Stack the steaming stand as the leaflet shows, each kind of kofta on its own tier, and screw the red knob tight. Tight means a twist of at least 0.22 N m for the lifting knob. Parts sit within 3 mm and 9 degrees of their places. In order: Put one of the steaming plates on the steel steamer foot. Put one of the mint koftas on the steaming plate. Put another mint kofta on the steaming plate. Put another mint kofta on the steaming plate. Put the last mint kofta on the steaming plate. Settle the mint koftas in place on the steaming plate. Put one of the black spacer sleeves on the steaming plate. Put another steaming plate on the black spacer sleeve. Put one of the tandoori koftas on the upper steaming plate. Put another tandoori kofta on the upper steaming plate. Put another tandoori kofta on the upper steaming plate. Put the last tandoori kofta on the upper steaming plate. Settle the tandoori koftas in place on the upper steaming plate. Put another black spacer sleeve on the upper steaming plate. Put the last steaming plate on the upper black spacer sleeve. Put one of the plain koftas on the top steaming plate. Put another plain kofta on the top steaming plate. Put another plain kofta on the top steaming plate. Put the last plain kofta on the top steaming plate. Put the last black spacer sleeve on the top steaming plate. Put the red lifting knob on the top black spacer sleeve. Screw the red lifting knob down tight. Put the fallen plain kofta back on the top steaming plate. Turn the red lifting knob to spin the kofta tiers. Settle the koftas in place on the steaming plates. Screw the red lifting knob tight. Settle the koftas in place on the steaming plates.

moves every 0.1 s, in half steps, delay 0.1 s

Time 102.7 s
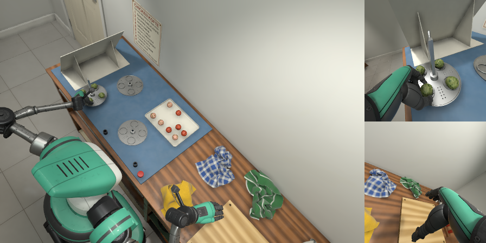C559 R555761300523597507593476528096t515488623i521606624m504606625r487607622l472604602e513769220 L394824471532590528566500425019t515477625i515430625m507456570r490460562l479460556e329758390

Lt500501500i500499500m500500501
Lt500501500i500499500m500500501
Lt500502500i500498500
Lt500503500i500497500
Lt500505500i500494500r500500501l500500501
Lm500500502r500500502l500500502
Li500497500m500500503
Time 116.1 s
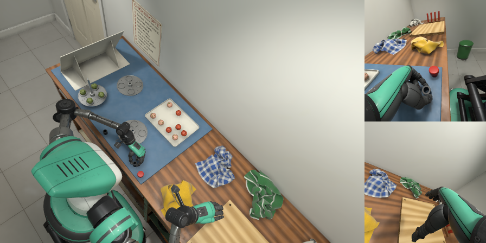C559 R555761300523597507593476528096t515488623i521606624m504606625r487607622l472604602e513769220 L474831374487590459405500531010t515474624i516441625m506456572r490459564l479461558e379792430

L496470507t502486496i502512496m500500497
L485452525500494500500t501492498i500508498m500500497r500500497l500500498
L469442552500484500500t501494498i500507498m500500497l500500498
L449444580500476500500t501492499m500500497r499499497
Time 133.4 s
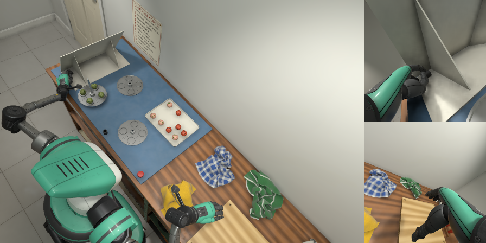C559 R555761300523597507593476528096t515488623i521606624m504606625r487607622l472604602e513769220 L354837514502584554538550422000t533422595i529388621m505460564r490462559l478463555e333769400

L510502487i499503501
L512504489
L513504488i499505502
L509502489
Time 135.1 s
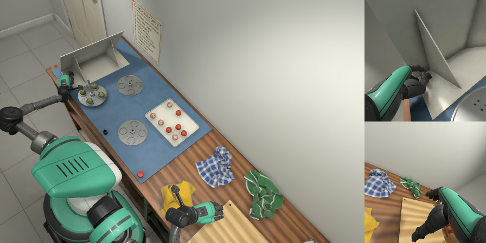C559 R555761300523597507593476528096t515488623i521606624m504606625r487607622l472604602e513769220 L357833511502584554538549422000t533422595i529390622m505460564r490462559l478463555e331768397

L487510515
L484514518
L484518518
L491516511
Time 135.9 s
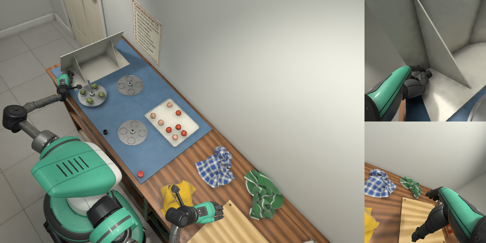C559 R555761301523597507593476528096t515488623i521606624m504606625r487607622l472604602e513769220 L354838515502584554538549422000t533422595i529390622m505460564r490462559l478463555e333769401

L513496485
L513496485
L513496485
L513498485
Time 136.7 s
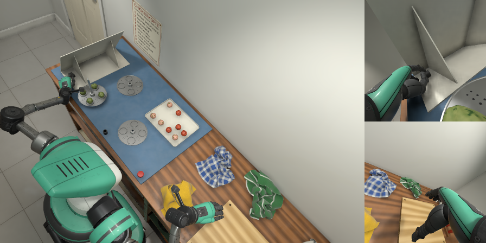C559 R555761300523597507593476528096t515488623i521606624m504606625r487607622l472604602e513769220 L359837509502584554538550422000t533422595i529389621m505460564r490462559l478463555e332768398

L513504485i499503501
L510500487
L509494492i499505502
L506486494i499505502
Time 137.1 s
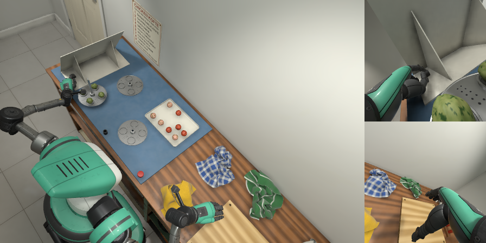C559 R555762300523597507593476528096t515488623i521606624m504606625r487607622l472604602e513769220 L362837506502584555538550422000t533422595i529388620m505460564r490462559l478463555e331768397

L504480493
L495474491499498496500i500501500
L486470491497498489500i500498499e486496471
L479468495495496480500
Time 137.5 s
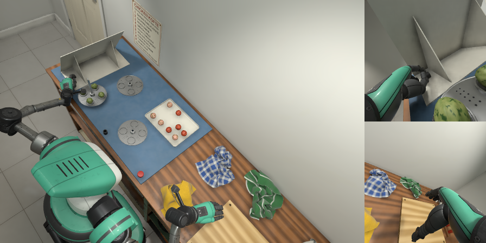C559 R555761301523597507593476528096t515488623i521606624m504606625r487607622l472604602e513769220 L362833505502584554539549422000t533422595i529393622m505460564r490462559l478463555e330767395

L475470499493496476500
L474470502493496473500
L474474502495494472500
L477474502495494472500
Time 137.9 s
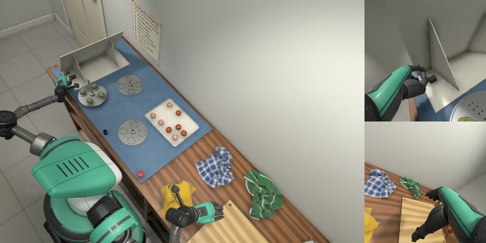C559 R555761300523597507593476528096t515488623i521606624m504606625r487607622l472604602e513769220 L358827504514585551548539422000t533422595i529391621m505460564r490462559l478463555e328765389

L477476502496492473500
L477476502498492472500
L479478504499490470500
L476480504499490470500
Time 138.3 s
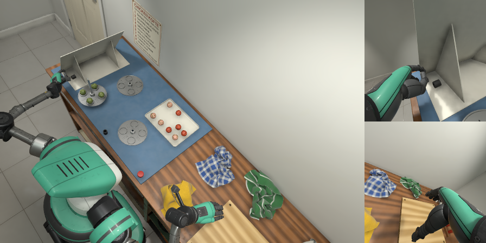C559 R555761300523597507593476528096t515488623i521606624m504606625r487607622l472604602e513769220 L354822505527582550559527424000t533422595i529390621m505460564r490462559l478463555e327763386

L479482504499490470500
L479482504501490472500
L480482502501488472500
L483486502500490477500
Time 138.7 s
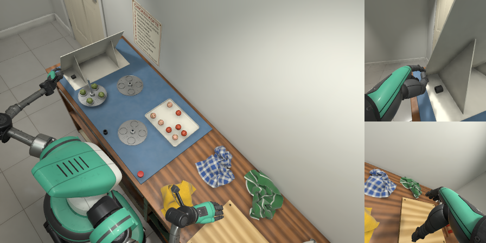C559 R555761300523597507593476528096t515488623i521606624m504606625r487607622l472604602e513769220 L350818506540575552569513428000t533422595i529390621m505460564r490462559l478463555e326762384

L487490501502492484500
hold
L500498500500500497500
L500498500
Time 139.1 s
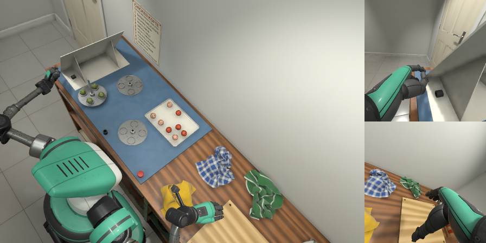C559 R555761300523597507593476528096t515488623i521606624m504606625r487607622l472604602e513769220 L348816506546570556574506433000t533422595i529390621m505460564r490462559l478463555e326762383

L500498500500500500500
hold
hold
hold
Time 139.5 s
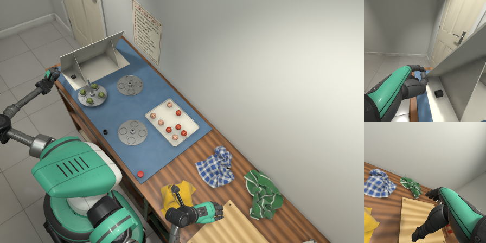C559 R555761300523597507593476528096t515488623i521606624m504606625r487607622l472604602e513769220 L348816506546570555574505432000t533422595i529390621m505460564r490462559l478463555e326762383

L500500500t500502502i499500500
Lt499515515i496501501m500500501
Lt493547530i492503502m501499505r500500502l500499501
Lt488570528i489504502m501499506r500500503l501500501
Lt486572514i491505502m501497508r500498506l501499504
Lt489544502i495502501m500497506
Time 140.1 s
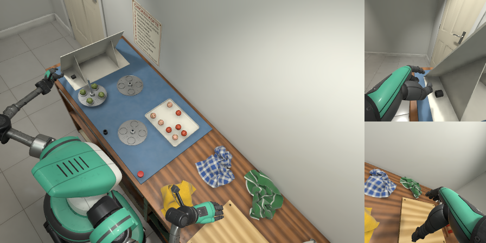C559 R555761300523597507593476528096t515488623i521606624m504606625r487607622l472604602e513769220 L348816506546570555574505432021t527462623i521393623m506459568r490462560l478462555e326762383

Lt493524496i498500500
Lt496511497
Lr500499501l500499501
L503506506t499494500i499503501
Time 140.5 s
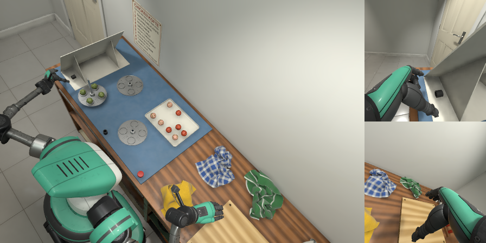C559 R555761300523597507593476528096t515488623i521606624m504606625r487607622l472604602e513769220 L348816506546570555574505432068t516509624i515396624m506456574r490460565l479462559e326762383

L510518516499502499500t500486501i500508501r500500501
L516530526496504498500t500485501i500512501
L519538534496504498500t500488500i500511500
L519540534496504498500t500488500i500509499
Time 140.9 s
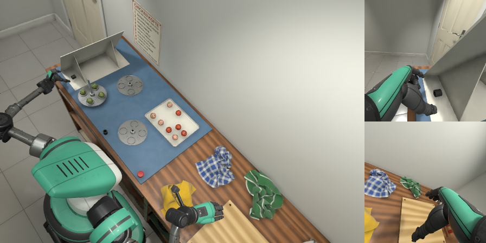C559 R555761300523597507593476528096t515488623i521606624m504606625r487607622l472604602e513769220 L349819509547570554573504431053t515499624i515406626m506456574r490460566l478461560e327763386

L516534529t500487500i500510500
L511520517499502499500t500489500i500511500
L505508509t500497500i500506500
Lt500498500i500505500
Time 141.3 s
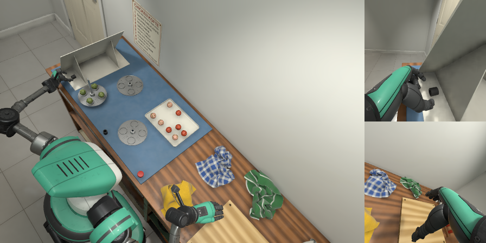C559 R555761301523597507593476528096t515488623i521606624m504606625r487607622l472604602e513769220 L353826514549570551571502430032t515485624i515418626m506456574r490460566l478461560e330765394

Lt500502500i500501500
Lt500497499i500506499m500500499r500500499l501500499
Lt500499500i500502500m500501500r500499500l501500500
Lt500497500i500504500m500500499r500499500
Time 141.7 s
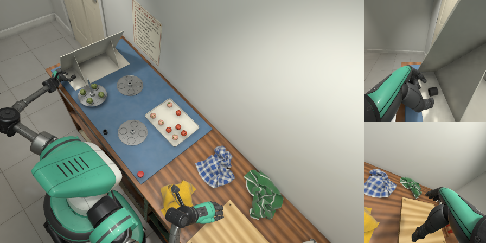C559 R555761300523597507593476528096t515488623i521606624m504606625r487607622l472604602e513769220 L353826515549570551571501430027t515483624i515425625m506456574r490460566l479461559e330765394

Lt501492499i501508499m500500498r500500498l500500499
Lt500499500i500499500m500500501r500501500l500500501
L501500501m500500501r500500501l500500501
L507510510i499495501l500500501
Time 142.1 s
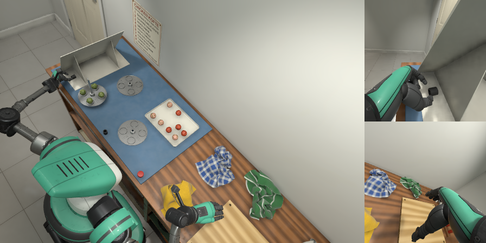C559 R555761300523597507593476528096t515488623i521606624m504606625r487607622l472604602e513769220 L353826515549570551571501430021t516479624i516428625m506457574r490460565l479461559e330765394

L514520520500500503500
L516526523t500501500
L515524522
L510516513
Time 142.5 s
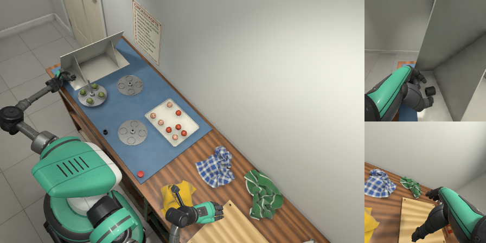C559 R555761301523597507593476528096t515488623i521606624m504606625r487607622l472604602e513769220 L355830518549571551571502429026t515481624i515424626m506457574r490460566l479461560e332768398

L506506506500500500500
hold
hold
Lt500497500i500504499
Lt500495500i500507499
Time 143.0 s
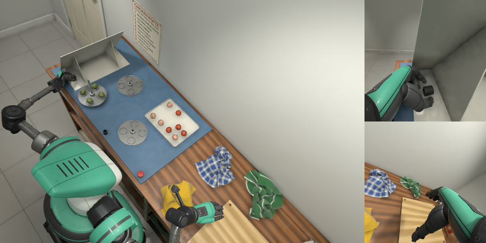C559 R555761300523597507593476528096t515488623i521606624m504606625r487607622l472604602e513769220 L356832519549571551571502429026t515481624i515424626m506457574r490460566l479461560e333769400

Li500506500
Lt500496500
Lt500497500i500504500
Lt500497500i500505500
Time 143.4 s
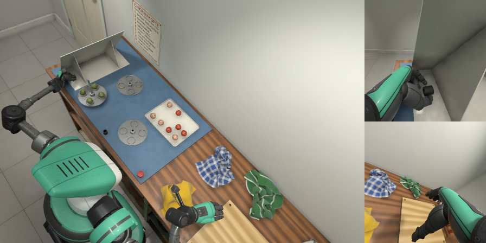C559 R555761300523597507593476528096t515488623i521606624m504606625r487607622l472604602e513769220 L356832519549571551571502429018t515476624i515430626m506457574r490460566l479461560e333769400

Lt500496500i500505500
Lt500496500i500505500
Lt499496500i500506500
Lt499496500i500506500
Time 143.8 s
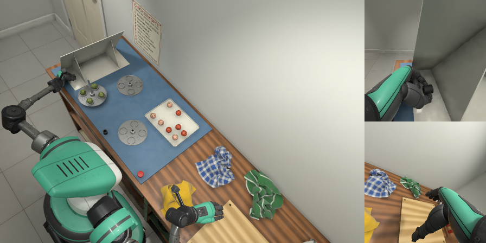C559 R555761300523597507593476528096t515488623i521606624m504606625r487607622l472604602e513769220 L356832519549571551571502429011t515472624i515436626m506457574r490460566l479461560e333769400

Lt500497499i500504499r500500499l500500499
Lt501491498i501509497m500500498r500500497l500500498
Lt502486496i503513495m500500497l501500497
Li502513495m500500497r500500497
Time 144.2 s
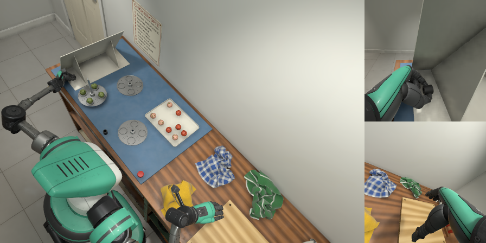C559 R555761300523597507593476528096t515488623i521606624m504606625r487607622l472604602e513769220 L356832519549571551571502429010t515472624i515438626m506456573r490460565l478461559e333769400

Lt501484495i502514495m500500497r500500497l501499497
Lm500500497r500500497
Li502514496m500500497r500500497l500500498
Lt502485496m500500497r500500497l500500498
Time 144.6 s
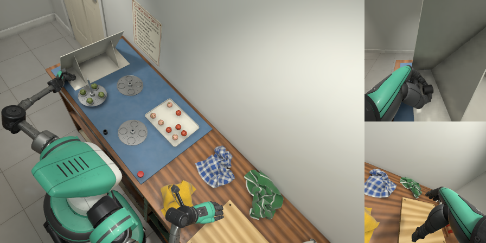C559 R555761300523597507593476528096t515488623i521606624m504606625r487607622l472604602e513769220 L356832519549571551571502429009t515471624i515438625m506456569r490460561l479460555e333769400

hold
Lm500500497r500499497l500499498
L502488493
L503470483
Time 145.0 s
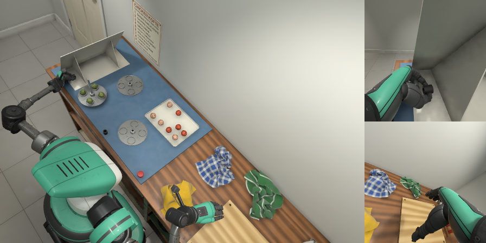C559 R555761300523597507593476528096t515488623i521606624m504606625r487607622l472604602e513769220 L357832519549571551571502429009t515471624i515438626m506456566r490459558l479460553e333769400

L512450463497502503500m500500497r499499499l500499498
L522432442496504507500
L533426424494508511500
L540428415490510515500m500499499r500499499
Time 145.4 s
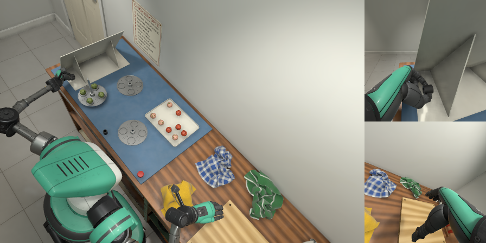C559 R555761301523597507593476528096t515488623i521606624m504606625r487607622l472604602e513769220 L359821511547573549570503429009t515471624i515438626m507456563r490458557l478458551e330765393

L549438412483512519500
L554448412477516525500e497452459
L555460419475520529500
L555472428477524531500
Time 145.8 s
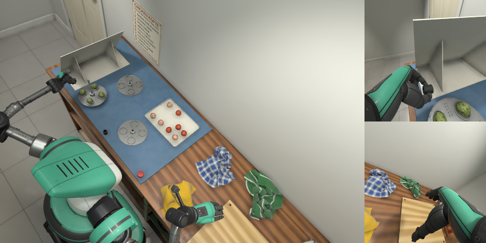C559 R555761300523597507593476528096t515488623i521606624m504606625r487607622l472604602e513769220 L369810493539585536563504423009t515471624i515438626m507455562r490457556l478458551e327755382

L555482436477526531500
L555488442478528529500
L553492449482530528500
L553494454485532528500
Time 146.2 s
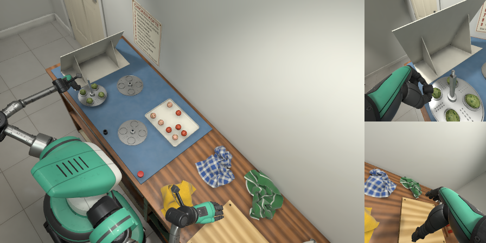C559 R555762300523597507593476528096t515488623i521606624m504606625r487607622l472604602e512769220 L379806480525595518548504412009t515471624i515438626m507455562r490457556l478458551e329748381

L555496462485532528500
L556500466487532527500
L556502471491534525500
L557502476494536525500
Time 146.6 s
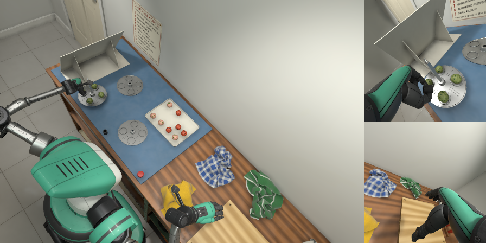C559 R555761300523597507593476528096t515488623i521606624m504606625r487607622l472604602e512769220 L389806472509600505527503404009t515471624i515438626m507455562r490457556l478458551e331746385

L557502479495536527500
L558502483497536525500
L560504484498536524500
L560504487500536523500
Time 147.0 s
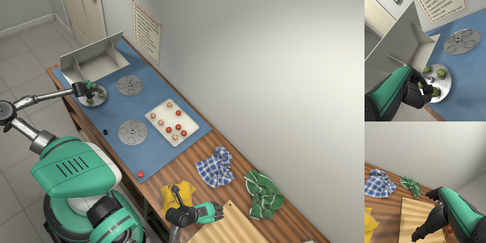C559 R555761300523597507593476528096t515488623i521606624m504606625r487607622l472604602e512769220 L400807468491600502502502400009t515471624i515438626m507455562r490457556l478458551e334746392

L560506490501536521500
L561506491502536523500
L561508491505538523500e526536553
L562508493507538521500
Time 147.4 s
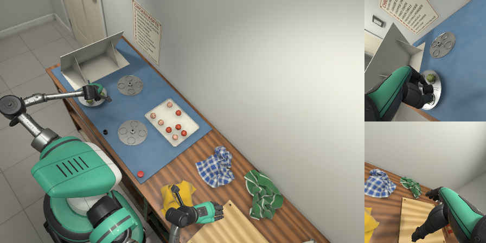C559 R555761300523597507593476528096t515488623i521606624m504606625r487607622l472604602e512769220 L412808466476597507476501403009t515471624i515438626m507455562r490457556l478458551e339749402

L562510496509536521500
L562512496511536523500
L565516496511536523500
L567516497514534523500
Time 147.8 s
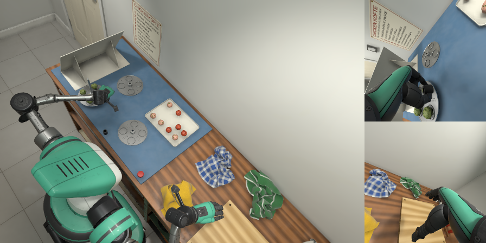C559 R555761300523597507593476528096t515488623i521606624m504606625r487607622l472604602e513769220 L424810465465591520452501412009t515471624i515438626m507455562r490457556l478458551e345759413

L568522499516534523500
L571528501519532523500
L572540503521528524500
L572552503524524525500
